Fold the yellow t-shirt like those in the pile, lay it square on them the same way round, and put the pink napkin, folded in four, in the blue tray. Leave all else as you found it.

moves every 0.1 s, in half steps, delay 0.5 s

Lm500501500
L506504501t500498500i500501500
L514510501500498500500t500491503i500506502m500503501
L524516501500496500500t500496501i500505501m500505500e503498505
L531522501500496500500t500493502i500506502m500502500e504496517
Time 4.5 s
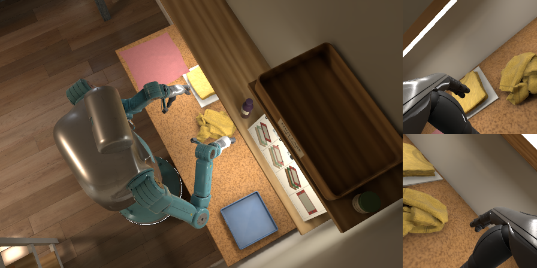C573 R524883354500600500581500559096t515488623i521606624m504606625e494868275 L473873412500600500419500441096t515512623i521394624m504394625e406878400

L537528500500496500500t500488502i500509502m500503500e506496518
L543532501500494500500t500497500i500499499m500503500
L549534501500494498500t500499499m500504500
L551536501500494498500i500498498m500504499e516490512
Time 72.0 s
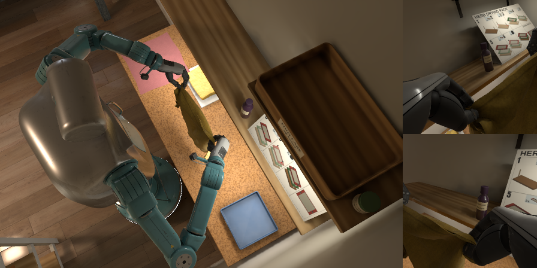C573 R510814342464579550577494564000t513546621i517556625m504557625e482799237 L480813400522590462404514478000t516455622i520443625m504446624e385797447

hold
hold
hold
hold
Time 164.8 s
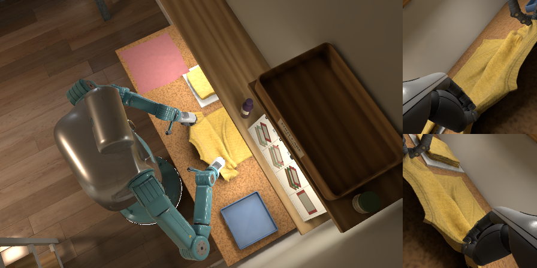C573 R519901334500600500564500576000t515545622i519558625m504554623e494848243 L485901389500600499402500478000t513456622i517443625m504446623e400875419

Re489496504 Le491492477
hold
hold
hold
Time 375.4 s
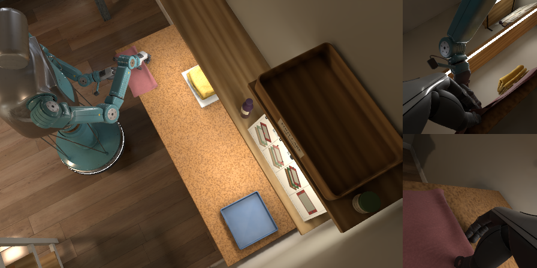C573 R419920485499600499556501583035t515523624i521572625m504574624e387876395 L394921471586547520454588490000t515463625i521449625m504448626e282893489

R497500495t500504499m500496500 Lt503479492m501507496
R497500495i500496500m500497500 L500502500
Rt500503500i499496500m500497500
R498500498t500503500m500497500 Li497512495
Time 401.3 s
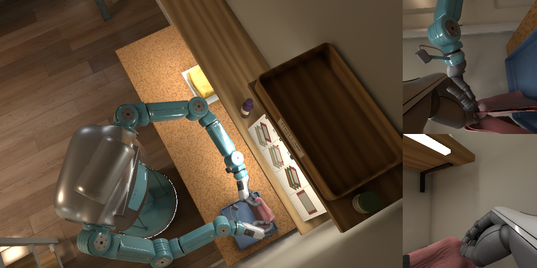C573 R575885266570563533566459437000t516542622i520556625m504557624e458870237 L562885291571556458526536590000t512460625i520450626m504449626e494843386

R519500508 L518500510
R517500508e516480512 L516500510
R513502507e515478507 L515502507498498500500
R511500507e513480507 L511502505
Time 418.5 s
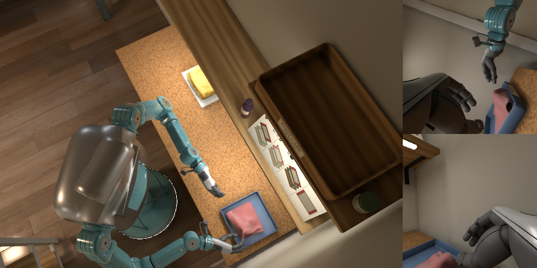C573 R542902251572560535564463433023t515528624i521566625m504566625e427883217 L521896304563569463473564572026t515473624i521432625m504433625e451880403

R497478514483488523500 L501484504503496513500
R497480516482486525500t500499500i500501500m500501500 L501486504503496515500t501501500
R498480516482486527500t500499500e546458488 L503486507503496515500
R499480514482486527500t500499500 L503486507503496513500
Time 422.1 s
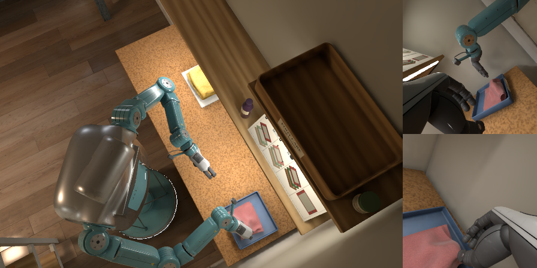C573 R549897261511599507577496437013t515533624i521561625m504561625e466856229 L507881323532591472435542563030t515476624i521430625m504431625e455864420

R501522496t501509497i499492498m500496499
R501522496t500499500i499500500m501500500
R499520496t500502500i500499500m500499500
R499518494t499495502i501504501m500502501
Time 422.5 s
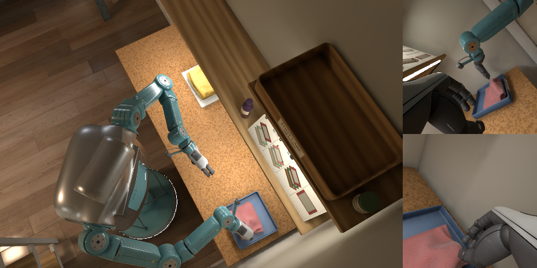C573 R551901260512599507573496432007t515536624i521559625m504558625e466857232 L505881325531590471434543561030t515476624i521430625m504431625e453862423

R497518493t500499501i501500500m499500500
R496516491t500503499i500497499m500498499
R496516491
R496514491t500503499m500498500
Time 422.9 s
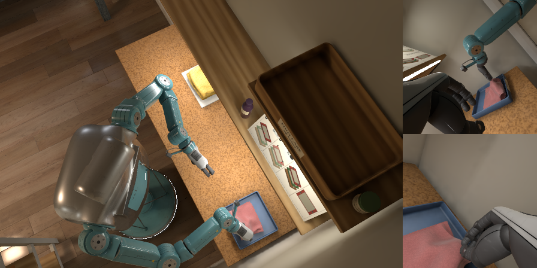C573 R551905260512599507573496432000t516540622i520555624m504556624e465858232 L505881325531590471434543561030t515476624i521430625m504431625e453862423

R493516492i500500501
R493516492t500499501m500500501
R495514493
R497514493t500499501
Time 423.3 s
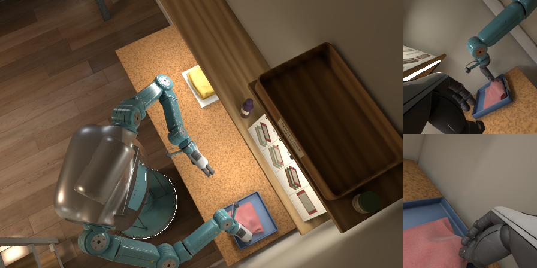C573 R550909258512599507574496432000t515540623i521554624m504555624e464860232 L505881325531590471434543561030t515476624i521430625m504431625e453862423

R497514495
R497514495t500499500
R497514495t500499500
R497514495
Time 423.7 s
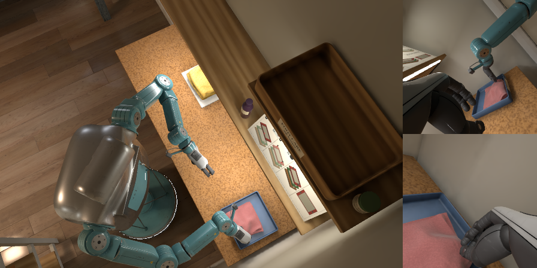C573 R549912256512599507574496432000t515540623i521554625m504554625e463862230 L505881325531590471434543561030t515476624i521430625m504431625e453862423

R499514496i500501500
R498512498t500499500
R498510498
Rt500499501
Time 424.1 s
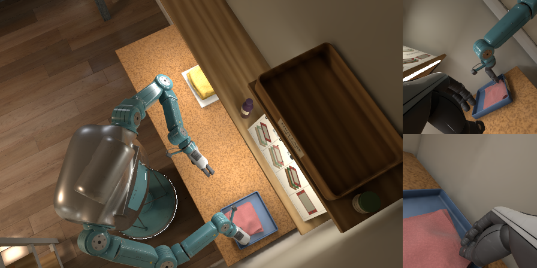C573 R549915255512599507574496432000t515539624i521554625m504554625e462863230 L505881325531590471434543561030t515476624i521430625m504431625e453862423

L500500500
hold
hold
hold
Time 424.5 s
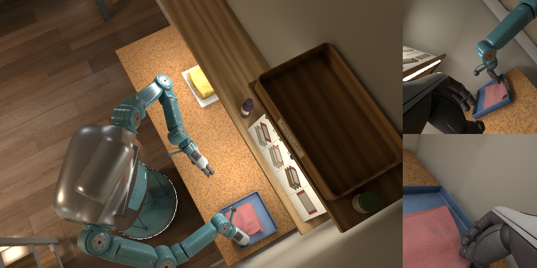C573 R548917255512599507574495432000t515539624i521554625m504553624e461864230 L505881325531590471434543561030t515476624i521430625m504431625e453862423

Rm500501501
R500500500
R500496500
R500494500
R500490500
R500488500
R500488500
R502488500
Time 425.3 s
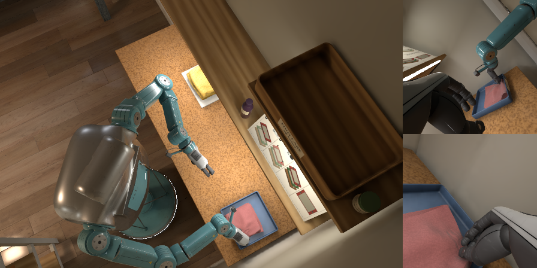C573 R548918254512599507574496432001t515538624i521555625m504553625e461864230 L505881325531590471434543561030t515476624i521430625m504431625e453862423

R502486500t500498500i500503500m500504500e505490495
R500484500
R498484500
R500484502
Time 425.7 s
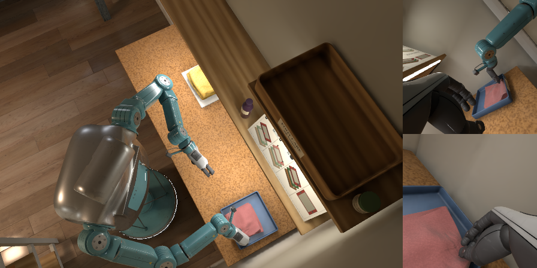C573 R548916254512599507574496432001t515538624i521555625m504553625e461863229 L505881325531590471434543561030t515476624i521430625m504431625e453862423

R502482500
R500480500
R500478500
R500474500t500498500i500502500m500502500
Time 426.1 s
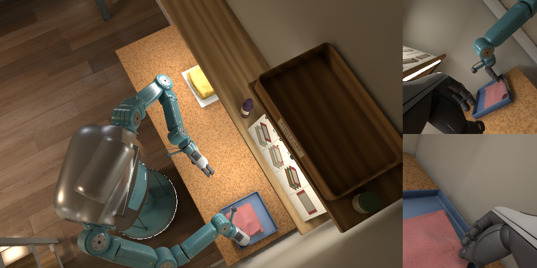C573 R548913254512599507573495432004t515537624i521556625m504556625e462862228 L505881325531590471434543561030t515476624i521430625m504431625e453862423

R497466503
R495464505t500496500i500504500m500504500
R493466505
R495476503t500497500
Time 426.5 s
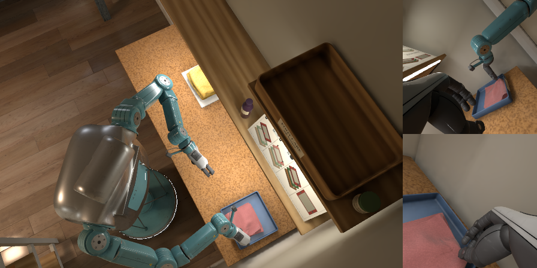C573 R548909254512599507574496432006t515536624i521558625m504557625e462861227 L505881325531590471434543561030t515476624i521430625m504431625e453862423

hold
hold
hold
R497492503498498500500t500496500i500504500m500504500 Lt500504500i500497500m500496500
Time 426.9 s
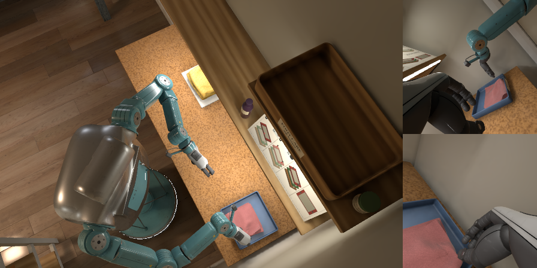C573 R548903255512599507574495432010t515534624i521560625m504560625e463859226 L505881325531590471434543561030t515476624i521430625m504431625e453862423

R495486505498496502500t500497500i500503500m500503500 Lt500503500m500497500
R490480506498494502500t500493500i500507500m500507500 Lt500506500i500494500m500494500
R488478508497492503500t500498500i500502500m500502500 Lt500502500i500498500m500498500
R486474509497490503500t500494500i500507500m500507500e505486489 Lt500507500i500494500m501493500
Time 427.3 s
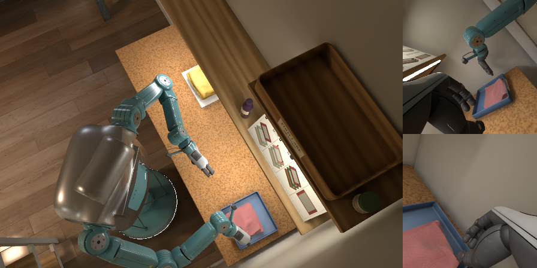C573 R547900255512599507574496432015t515531624i521562625m504562625e463859226 L505881325531590471434543561030t515476624i521430625m504431625e453862423

R486470509497490503500t500498500i500502500m500502500 Lt500502500i500498500m501498500
R486468509497488503500t501493500i500507500m500507500 Lt500507500i500493500m500493500
R483470513497488505500t501498500i500502500m500502500 Lt500502500i500498500m500499500
R483470511497490505500t500493500i500507500m500507500 Lt500507500i500493500m500493500
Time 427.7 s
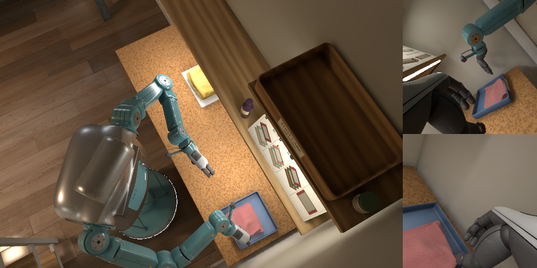C573 R545896256511599505576495435025t515527625i521567625m504567625e463858225 L505881325531590471434543561039t515480624i521426625m504426625e453862423

R483472511499490504500t500498500i500502500m500502500 Lt500502500i500499500m500499500
R483474511500490502500t500493500i500507500m500507500 Lt500507500i500493500m500493500
R481476510500490502500t500498500i500501500m500501500 Lt500502500i500499500m500499500
R479476510500488502500t500493500i500506500m500506500 Lt500507500i500493500m500493500
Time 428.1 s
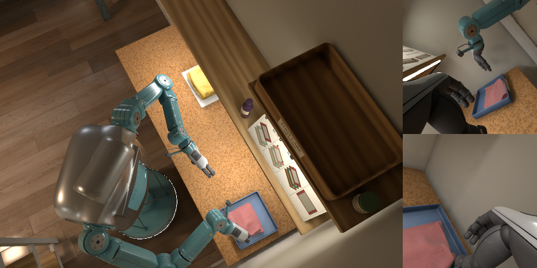C573 R542890258508600504581496441035t515522625i521572625m504572625e464856223 L505881325531590471434543561049t515485624i522421626m504421626e453862423

R477476511500488502500t500498500i500501500m500501500 Lt500502500i500499500m500498500
R475476511502488502500t500493500i500507500m500507500 Lt500507500i499493500m500493500
R475478511502488502500t500498500i500502500m500502500 Lt500502500i499498500m500498500
R475478511502490502500t500493500i500507500m500507500 Lt500507500i500493500m500493500
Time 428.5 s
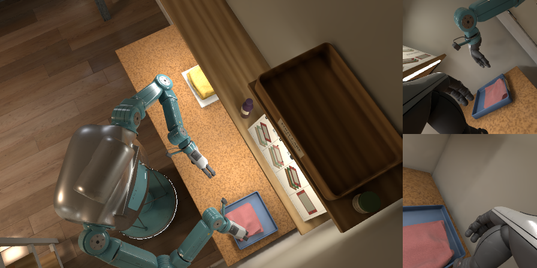C573 R538884261506600503585497448045t515517625i521577625m504577625e464854221 L505881325531590471434543561059t515490624i522416626m504416626e453862423

R477478511500490502500t500498500i500501500m500502500 Lt500502500i500498500m500498500
R479480510500490502500t500493500i500507500m500507500 Lt500507501i500493500m500493500
R482484508500492502500t500498500i500502500m500502500 Lt500503500i500498500m500498500
R487488505502494502500t500493500i500507500m500507500 Lt500507500i500493500m500493500
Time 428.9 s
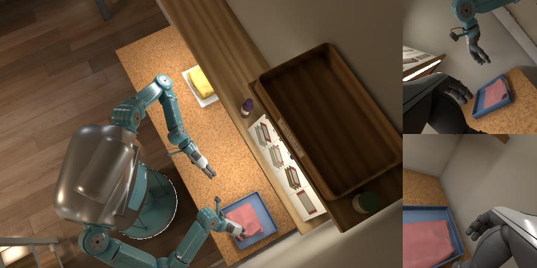C573 R533879263504600504589498455055t515512625i521582625m504582625e463853219 L505881325531590471434543561069t515495624i521411626m504411626e453862423

R489490506502494502500t500489500i500510500m500510500 Lt501505500i500495500m500494500
Rt500487500i500509501m500513500e501492494
Ri500506501 Lt500502500
Ri500505500
